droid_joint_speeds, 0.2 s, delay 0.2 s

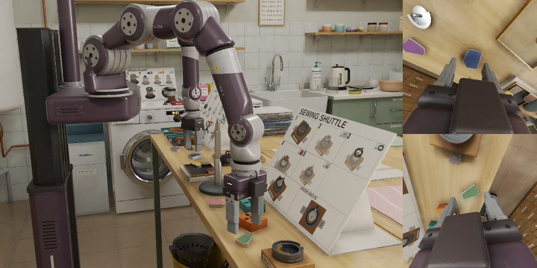R joints 46 62 15 81 0 22 17, 364 -502 49, -1 0 -100, -89 -46 0, 65. L joints 12 43 39 97 8 1 8, 366 254 47, 0 0 -100, 47 -88 0, 62. Torso joints 872. Base. Camera 109 -1363 461, 17 96 -22, 98 -18 -2

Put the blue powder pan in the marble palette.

[0.00, 0.00, 0.00, 0.00, 0.00, 0.00, 0.00, 0.31, -0.03, 0.12, 0.09, -0.19, 0.04, -0.01, -0.02, 0.34, 0.000, 0.000, 0.000, 0.00]
